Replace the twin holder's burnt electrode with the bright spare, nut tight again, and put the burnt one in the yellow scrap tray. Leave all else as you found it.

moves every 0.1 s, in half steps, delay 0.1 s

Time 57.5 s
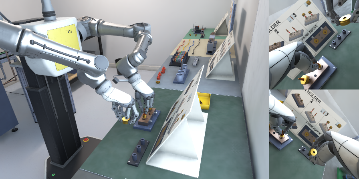C526 R482612411500600501597500477020t515532634i526568635m507568635r489547560e392512385 L502628449499600499422499562000t517461634i517441636m507452570r489454562e505554547

Rt492527490 Lt500501500i500500499
Rt492527490 Li500499500
Rt492527490 Lt500501500
Rt492527490 Li500499500
Rt492527490 L499498502t499504499i499496499
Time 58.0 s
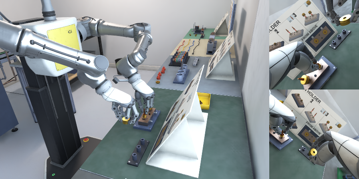C526 R482612411500600501597500477020t515532634i526568635m507568635r489547560e392512385 L502628449499600499422499562001t516463635i517440636m507452570r489454562e505554547

Rt492527490 Lt499507499i499491499m500500502r500501504
Rt492527490 Lt499507500i499490500m500499504r500501506
Rt492527490 Lt499504500i499493500m500501507r500502507
Rt492527490m500488495 Lt500501500m500500505r500501505
Rt492527490 Lt500499500r500501504
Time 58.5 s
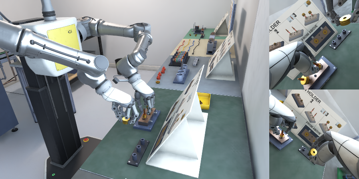C526 R482612411500600501597500477020t515532634i526568635m507568635r489547560e392512385 L502628448499600499422499562012t515470634i516430636m507452576r489456569e505554547

Rt492527490 L498492504m500500502
Rt492527490 L498480504m500500502
Rt492527490 L499466502t500499500
Rt492527490 L499458502m500500502
Rt492527490 L501450507e504482506
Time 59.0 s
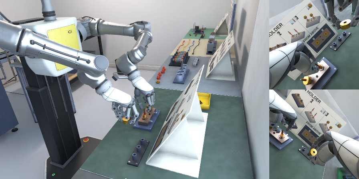C526 R482612411500600501597500477020t515531634i526568635m507568635r489547560e392512385 L502622448499600499422500562011t515469634i516430636m507452579r489457571e505550547

Rt492527490 L503436515
Rt492527490 L505432534500502500500m500501501
Rt492527490 L513442572
R502496510t492527490 L519456602500504500500
R509496522497496501500t492527490 L525466618500504500500
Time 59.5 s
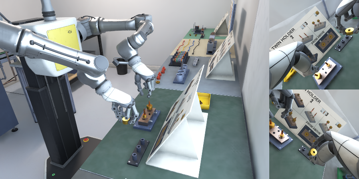C526 R482612411500600501597500477020t515531634i526568635m507568635r489547560e393512385 L505607462500600499423501564011t515468634i516430636m507453580r489457571e510541562

R519498541497490501500t492527490 L525470621502504501500
R530498565500486500500t492527490 L525472621502506501500
R540498584500482500500t492527490i497487496e571498528 L525472621502506501500
R546498598500478500500t492527490 L525472623502504501500
R549496602500476500500t492527490 L523472617502504501500
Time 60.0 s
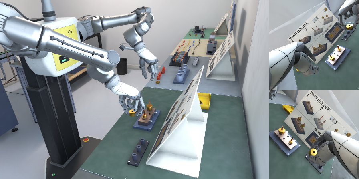C526 R491612429499600500600501491021t515532634i526568635m507569635r489547560e407511391 L511599493500600499426501567011t515468634i516430636m507453580r489457571e509534596

R546498598501476498500t492527490 L519476607502504501500
R541504586501480498500t492527490 L516480587
R527516561501486498500t492527490e556514531 L510486559502502501500
R517524536501490498500t492527490 L508490533
R506528514t492527490 L503496513
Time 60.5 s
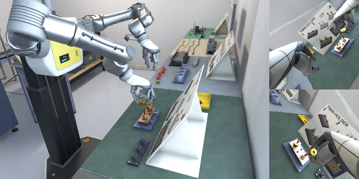C526 R500615449500600500600500507021t515532634i526568635m507569635r489547560e422514399 L516595513500600499428501569011t515468634i516430636m507453580r489457571e502530617

R501524503t491527490 L498498504502500501500
R497512501t491527490
Rt491527490
Rt491527489
Rt491527489
